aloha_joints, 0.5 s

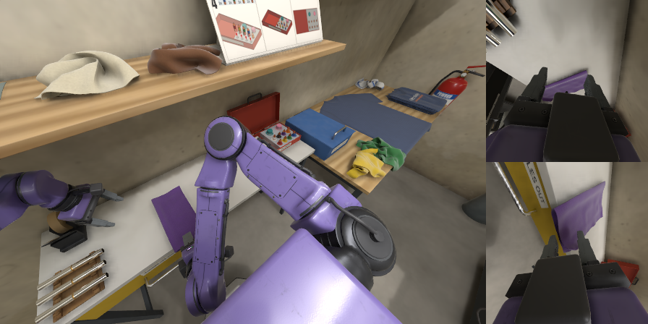R joints 106 -5 52 132 -98 -115 99, 350 -11 29, 79 -3 -61, 61 -4 79, 40. L joints 106 39 65 85 97 77 -110, 569 145 103, 0 -30 -95, 81 -56 18, 74. Torso joints 731. Base. Head -38 48. Camera 112 -48 615, 53 -41 -74, -62 -79 0
[1.857, 0.675, 1.129, 1.490, 1.692, 1.342, -1.926, 0.79, 1.848, -0.089, 0.907, 2.299, -1.712, -2.013, 1.726, 0.42, 0.731, 0.000, 0.000, 0.000, -0.665, 0.838]

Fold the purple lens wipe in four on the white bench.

[1.854, 0.685, 1.128, 1.486, 1.700, 1.348, -1.921, 0.79, 1.835, -0.111, 0.877, 2.300, -1.747, -2.041, 1.751, 0.42, 0.732, 0.000, 0.000, 0.000, -0.665, 0.838]
